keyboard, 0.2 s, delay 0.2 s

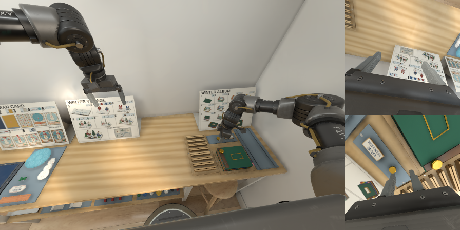R 317 648 417, 0 100 -1, -27 -1 -96, 37. L -282 336 400, 0 100 0, -99 0 -13, 110. Base. Camera 714, 0 72 70, 100 0 0

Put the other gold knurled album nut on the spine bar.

R> d3 f6 w5 q4
